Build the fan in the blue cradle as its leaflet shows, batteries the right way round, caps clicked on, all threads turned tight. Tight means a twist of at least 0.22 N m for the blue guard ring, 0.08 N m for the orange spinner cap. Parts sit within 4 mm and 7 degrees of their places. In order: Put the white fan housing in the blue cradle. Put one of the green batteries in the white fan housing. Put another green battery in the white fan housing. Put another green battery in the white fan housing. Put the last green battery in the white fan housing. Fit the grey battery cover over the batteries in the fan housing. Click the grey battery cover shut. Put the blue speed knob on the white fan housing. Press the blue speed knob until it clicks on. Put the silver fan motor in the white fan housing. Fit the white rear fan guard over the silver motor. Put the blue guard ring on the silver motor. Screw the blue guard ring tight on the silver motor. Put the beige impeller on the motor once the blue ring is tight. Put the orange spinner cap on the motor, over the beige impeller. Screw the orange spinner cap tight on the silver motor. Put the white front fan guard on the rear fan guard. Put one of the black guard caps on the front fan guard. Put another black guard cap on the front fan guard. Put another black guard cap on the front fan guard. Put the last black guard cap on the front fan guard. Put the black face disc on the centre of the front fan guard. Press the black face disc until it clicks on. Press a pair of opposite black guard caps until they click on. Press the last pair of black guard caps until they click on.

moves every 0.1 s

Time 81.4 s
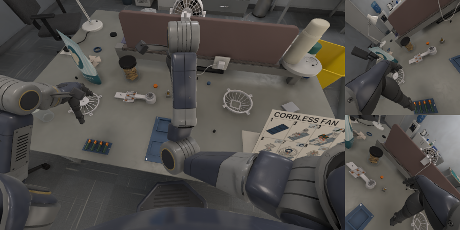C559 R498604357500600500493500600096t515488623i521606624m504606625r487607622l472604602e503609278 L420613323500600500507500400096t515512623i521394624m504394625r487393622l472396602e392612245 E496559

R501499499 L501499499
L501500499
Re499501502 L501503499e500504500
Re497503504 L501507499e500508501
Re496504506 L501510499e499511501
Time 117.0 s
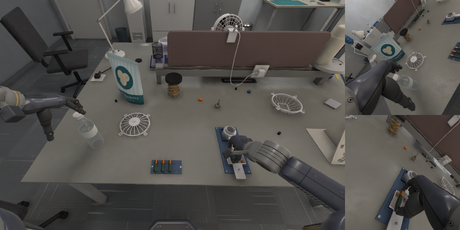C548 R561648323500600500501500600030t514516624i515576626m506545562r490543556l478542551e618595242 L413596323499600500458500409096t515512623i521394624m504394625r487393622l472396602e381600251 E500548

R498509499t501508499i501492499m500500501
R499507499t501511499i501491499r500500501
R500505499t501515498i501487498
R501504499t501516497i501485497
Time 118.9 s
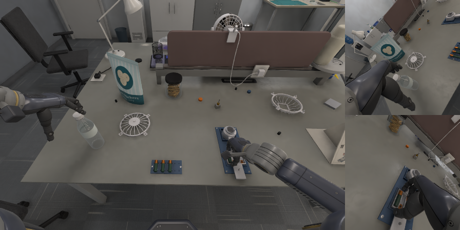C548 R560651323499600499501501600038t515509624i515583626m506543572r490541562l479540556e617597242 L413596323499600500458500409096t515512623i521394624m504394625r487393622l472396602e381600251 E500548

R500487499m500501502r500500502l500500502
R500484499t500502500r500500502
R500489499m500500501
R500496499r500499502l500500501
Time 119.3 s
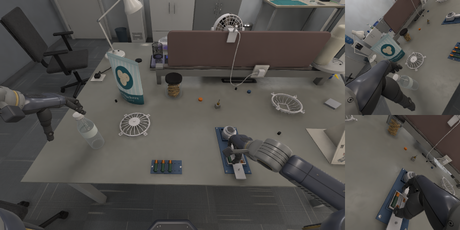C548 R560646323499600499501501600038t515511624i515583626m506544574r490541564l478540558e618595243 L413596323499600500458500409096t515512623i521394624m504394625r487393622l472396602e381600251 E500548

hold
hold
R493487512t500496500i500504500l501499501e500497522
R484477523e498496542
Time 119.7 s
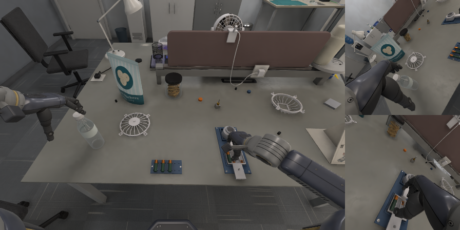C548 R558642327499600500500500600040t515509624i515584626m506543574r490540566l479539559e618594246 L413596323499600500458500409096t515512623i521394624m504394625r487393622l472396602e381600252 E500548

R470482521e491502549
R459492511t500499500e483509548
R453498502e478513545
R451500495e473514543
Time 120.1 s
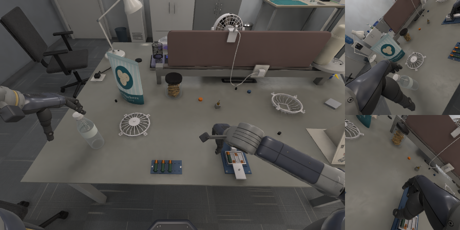C548 R543639331499600499501501600043t515507624i515586626m506543574r490540566l479539560e612597267 L413596323499600500458499409096t515512623i521394624m504394625r487393622l472396602e381600251 E500548

R450501490501500500500e470514541
R451501486e466514538
R453501482e464513534
R455503479e461513530
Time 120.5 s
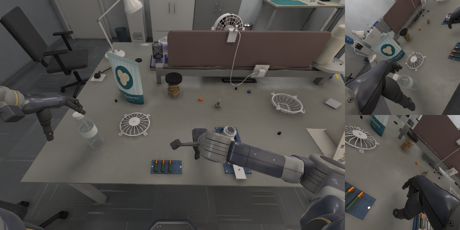C548 R521639326499600500501500600043t515507624i515586626m506543574r490540566l479539560e598602283 L413596323499600500458499409096t515512623i521394624m504394625r487393622l472396602e381600251 E500548

R457507477e459514524
R459510476e459514519
R464510478
R471509483500499500500
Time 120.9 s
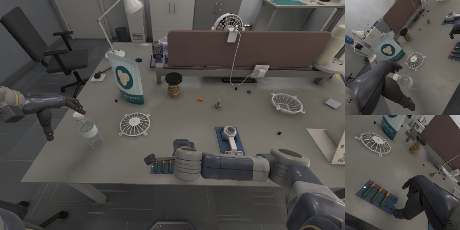C548 R502644315500600500501500600043t515507624i515586626m506543574r490540566l479539560e581609292 L414596323500600500458500409096t515512623i521394624m504394625r487393622l472396602e381600251 E500548

R480506488
R488504492
R494501496
hold
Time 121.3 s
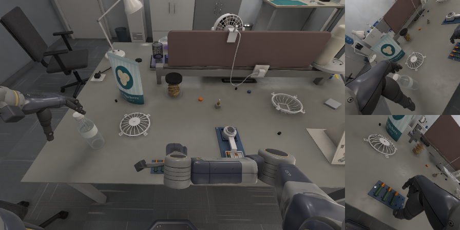C548 R497645312500600500500500600043t515507624i515586626m506543574r490540566l479539560e573611294 L414596323500600500458500409096t515512623i521394624m504394625r487393622l472396602e381600251 E500548

hold
hold
hold
R498509501501502500500
R496518502501503500500
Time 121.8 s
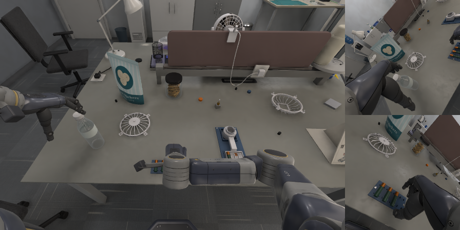C548 R496648313500600500502500600043t515507624i515586626m506543574r490540566l479539560e573611293 L413596323500600500458500409096t515512623i521394624m504394625r487393622l472396602e381600251 E500548

R497518500500502500500e498503498
R500514499
R501510500
R502506499
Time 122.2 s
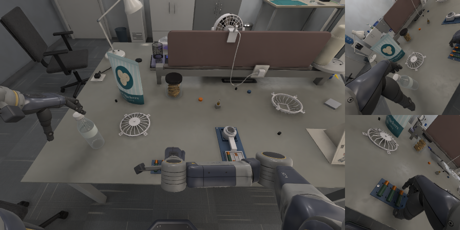C548 R495654313500600500503500600043t515507624i515586626m506543574r490540566l479539560e573613292 L414596323500600500458500409096t515512623i521394624m504394625r487393622l472396602e381600251 E500548

R501503499
hold
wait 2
R501499499t500508500i500493500
Rt500511500i500489500
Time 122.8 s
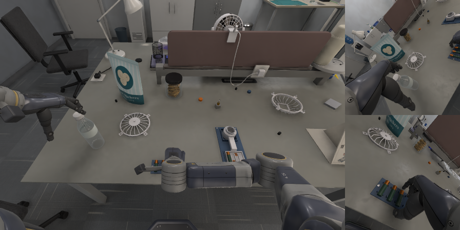C548 R495654313500600500503500600042t515507624i515586626m506543574r490540566l479539560e573613292 L414596323500600500458500409096t515512623i521394624m504394625r487393622l472396602e381600251 E500548

Rt499500500i500498500
Rt500505500i500496500m500500499r500500499l500500499
Rt501510499i501491499m500500497r500500497l500500498
Rt501517498i501484498l500500497
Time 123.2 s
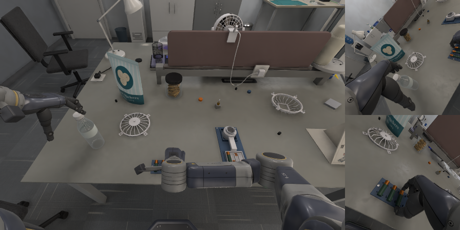C548 R495654313500600500503500600030t515516625i515578626m506544573r490540565l479539559e573613292 L414596323500600500458500409096t515512623i521394624m504394625r487393622l472396602e381600251 E500548

Rm500500497r500500497
Rt500515497i501485497m500500497r500500497l501501497
R501494499t501515497m500500497r500500497
R501484499m500500497r500500497l501501498
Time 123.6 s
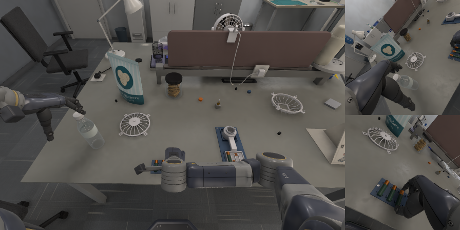C548 R496653313500600500503500600028t515517624i515577625m506544569r491540561l479540555e573613292 L414596323500600500458500409096t515512623i521394624m504394625r487393622l472396602e381600251 E500548

R509479503m500500497r500500497l500500498
R524480511e523489500
R538483517m500500497r500501497l500500498e538485493
R545485520500499500500e545484485
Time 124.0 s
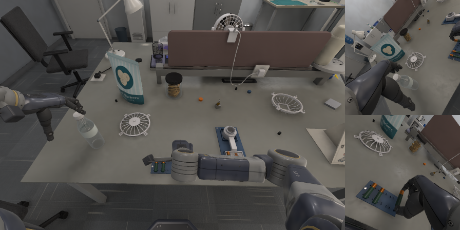C548 R502646317500600500503500600028t515517624i515577625m506544566r491540559l479540553e582609291 L414596323500600500458500409096t515512623i521394624m504394625r487393622l472396602e381600251 E500548

R547488521e546484480
R547490521m500501498r499501499l500501499e543484476
R548492520e541484472
R550494516e538484466
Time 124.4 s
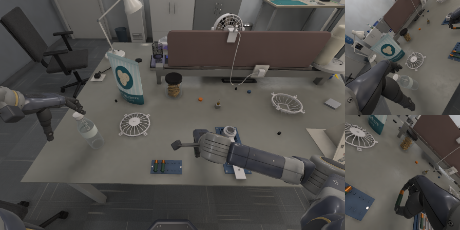C548 R525641327500600500502500600028t515517624i515577625m506544563r490541557l479541552e601602281 L413596323500600500458500409096t515512623i521394624m504394625r487393622l472396602e381600251 E500548

R551496512t500515498r500502499l500501499e536484462
R552496508e533483459
R553497503500499500500e528483456
R553497499e524483453
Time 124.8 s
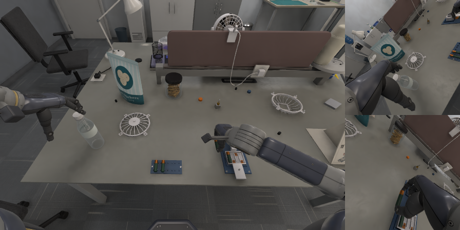C548 R548639331500600500501500600029t514517624i515577625m506545563r490543556l478542551e615594263 L413596323500600500458500409096t515512623i521394624m504394625r487393622l472396602e381600251 E500548

R550500492e518484451
R545505484e513487448
R534510478
R520512475
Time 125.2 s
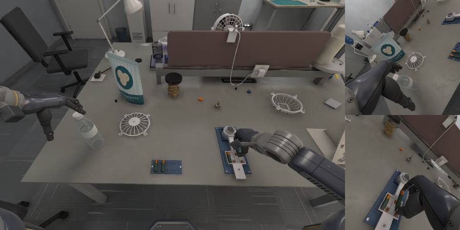C548 R565641327500600500501500600029t514517624i515577625m506545563r490543556l478542551e621589241 L413596323500600500458500409096t515512623i521394624m504394625r487393622l472396602e381600251 E500548

R509513480
R502513490
R500510497
hold
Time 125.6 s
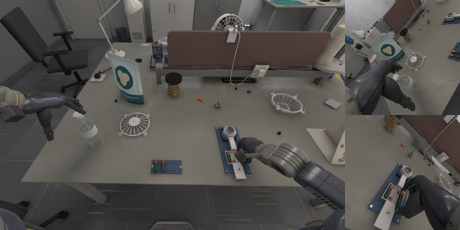C548 R569647320500600500501500600029t514517624i515577625m506545563r490543556l478542551e620591233 L413596323500600500458500409096t515512623i521394624m504394625r487393622l472396602e381600252 E500548

hold
hold
hold
hold
R500504500497500500500
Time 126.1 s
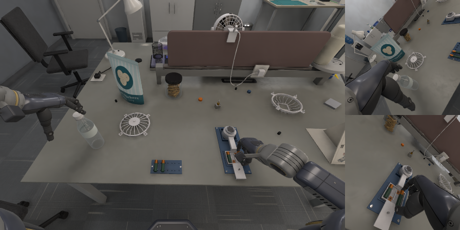C548 R569647320500600499501501600029t514517624i515577625m506545563r490543556l478542551e620591233 L413596323499600500458500409096t515512623i521394624m504394625r487393622l472396602e381600252 E500548

R499507500495500500500
R499507500496500500500
R500507499
R500506499
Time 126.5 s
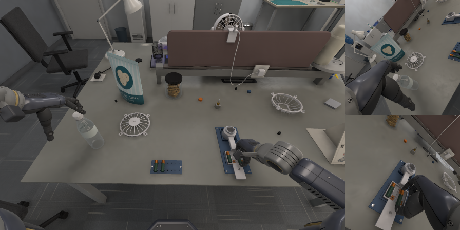C548 R569651320500600494501506600029t514517624i515577625m506545563r490543556l478542551e620591236 L413596323499600500458500409096t515512623i521394624m504394625r487393622l472396602e381600251 E500548

R500504499
R500502499
hold
Rt502515498i502487498
hold
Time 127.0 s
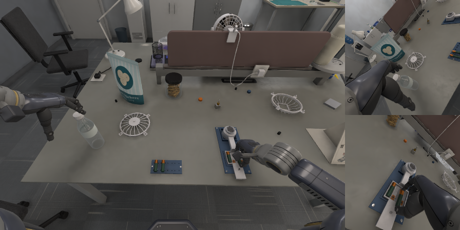C548 R569651321500600495501505600029t514517624i515576625m506545563r490543556l478542551e619592236 L413596323499600500458500409096t515512623i521394624m504394625r487393622l472396602e381600252 E500548

Rt501511499i501491499
Rt500504500i500497500
Rt500499500i500501500
Rt500498500i500502500
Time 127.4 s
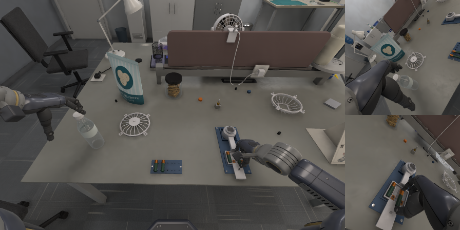C548 R569651321500600495501505600030t514515625i515577625m506545563r490543556l478542551e619592236 L413596323500600500458500409096t515512623i521394624m504394625r487393622l472396602e381600252 E500548

Rt500497500i500504500
hold
hold
Ri500505500
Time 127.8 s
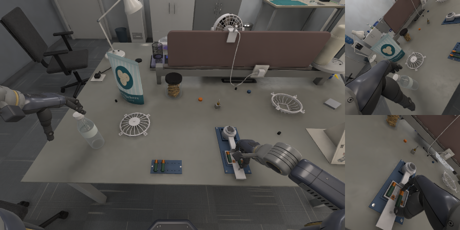C548 R569651320500600495501505600033t514512625i515577625m506545563r490543556l478542551e619592236 L413596323499600500458500409096t515512623i521394624m504394625r487393622l472396602e381600252 E500548

Ri500506500
hold
R500501500501500500500i500507500
R500499499506500499500i500507500
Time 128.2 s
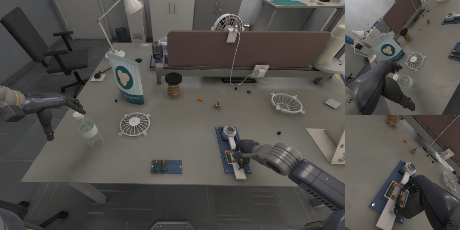C548 R569651320500600496501504600034t514512625i515577625m506545563r490543556l478542551e619592236 L413596323499600500458500409096t515512623i521394624m504394625r487393622l472396602e381600252 E500548

R501497497512500499500i500508500e493508473
R501495496516500500500e491506466
R500494497516500500500i500505499e491504468
R499496500511500500500e495502481
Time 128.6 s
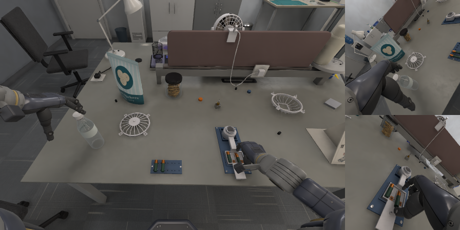C548 R569650320501599517501483599037t514512625i515585625m506545563r490543556l478542551e616595223 L413596323499600500458500409096t515512623i521394624m504394625r487393622l472396602e381600252 E500548

R499498502506500501500i500497500m500500501r500499501l500500501e498500494
R500500505503500501500i500496501m500499505r500498503l501498502e502498504
R501500506i500496501m500500506r500497504l501498505e504497509
R500499504m500500506r500499505e503498508
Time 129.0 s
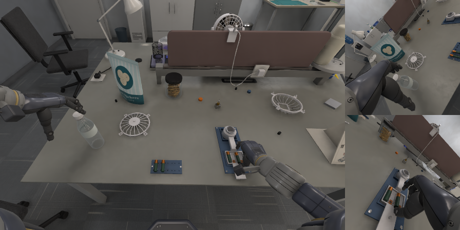C548 R569649322500597522501478597036t514512625i515582625m506544567r490541558l479540553e616594223 L413596323500600500458500409096t515512623i521394624m504394625r487393622l472396602e381600252 E500548

Ri500499500m500500504r500500504e501499503
Rr500500503l500500502
Rm500499503
R500499499r500500502l500500502
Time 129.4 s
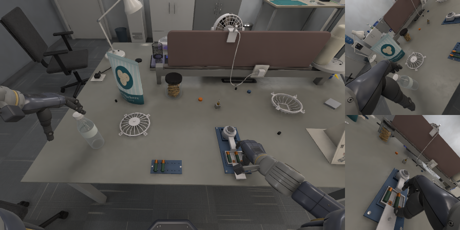C548 R569649323500597522501478597035t514512625i515581625m506543572r490540563l479540557e616594224 L413596323499600500458500409096t515512623i521394624m504394625r487393622l472396602e381600252 E500548

R500493498498500500500t501501500m500500502r500500502
R500488497496500500500m500500502r500500502l500500502
R501490499491500500500r500500502
R501494502486500500500m500500501
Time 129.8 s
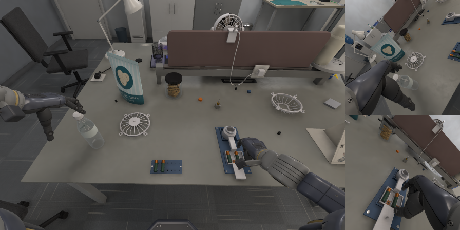C548 R569646322500599512501488599034t515513625i515581625m506543574r490540565l478540559e620588229 L413596323499600500458500409096t515512623i521394624m504394625r487393622l472396602e381600252 E500548

R500496504484500500500l500499501
R500496504485500500500
R500496502491500500500
R499497500497500500500
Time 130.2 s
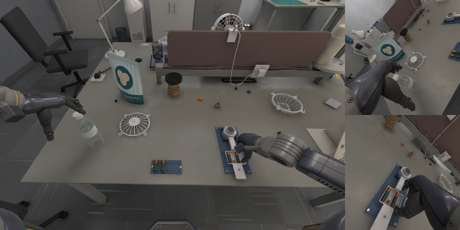C548 R569644323500600495501505600034t515513625i515581625m506543574r490540566l478539560e624577243 L413596323499600500458499409096t515512623i521394624m504394625r487393622l472396602e381600251 E500548

R500499498
hold
R498499501t500495500i500504500
R484494508i500505500
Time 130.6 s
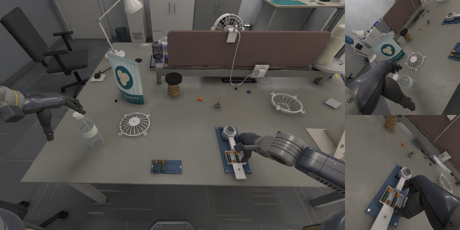C548 R568644324500600495501505600037t515511625i515583625m506543574r490540566l478539560e624577245 L413596323499600500458500409096t515512623i521394624m504394625r487393622l472396602e381600252 E500548

R469489514t500495500e494507539
R459488515501500500500e490508548
R455491511e485510550
R452493505501500500500
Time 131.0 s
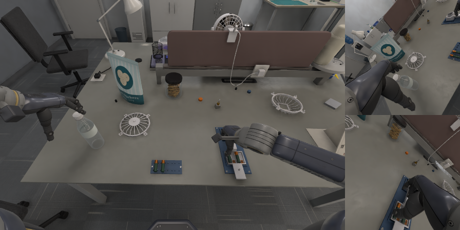C548 R552640329500600495501505600042t515508625i515586625m506543574r490540566l478539560e620581263 L413596323499600500458499409096t515512623i521394624m504394625r487393622l472396602e381600251 E500548

R451493500501499500500
R450495495501499500500e471513546
R451497491501500500500e467512544
R452499486501500500500e464513540
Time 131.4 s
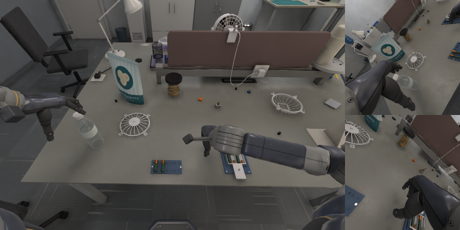C548 R528638327500600497501503600042t515508625i515586625m506543574r490540566l478539560e607587283 L413596323499600500458500409096t515512623i521394624m504394625r487393622l472396602e381600251 E500548

R453501483e461515536
R454504482502500500500e457515533
R455508482e454516528
R455511482501499500500e452516523
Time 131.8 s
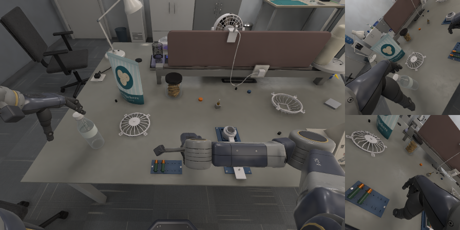C548 R508640319500600499501501600042t515508625i515586625m506543574r490540566l478539560e589594298 L413596323499600500458500409096t515512623i521394624m504394625r487393622l472396602e381600251 E500548

R456511482e452514518
R462510484501500500500e457512513
R469508488e465509508
R479506491e476506504
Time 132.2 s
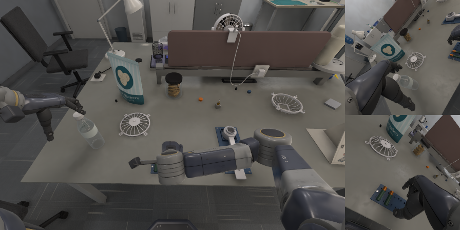C548 R493644314500600500500500600042t515508625i515586625m506543574r490540566l478539560e570599304 L414596323500600500458500409096t515512623i521394624m504394625r487393622l472396602e381600251 E500548

R487503494
R495501497
hold
R501500499
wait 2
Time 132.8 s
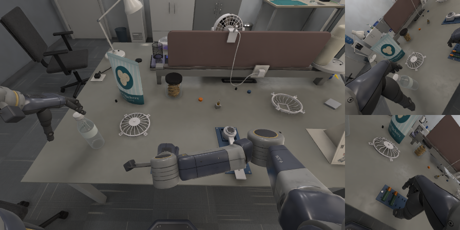C548 R489646313500600500500500600042t515508625i515586625m506543574r490540566l478539560e565600304 L414596323500600500458500409096t515512623i521394624m504394625r487393622l472396602e381600251 E500548

R498508500
R496517501501501500500
R497518501
R499514500
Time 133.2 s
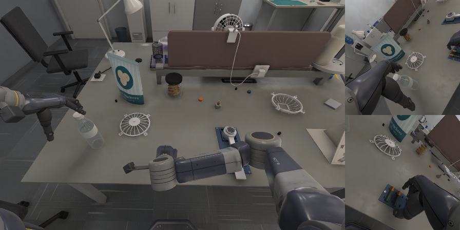C548 R488651313500600500501500600042t515508625i515586625m506543574r490540566l478539560e564603303 L414596323500600500458500409096t515512623i521394624m504394625r487393622l472396602e381600251 E500548

R501510499500500501500
R502506499
R501502499
hold
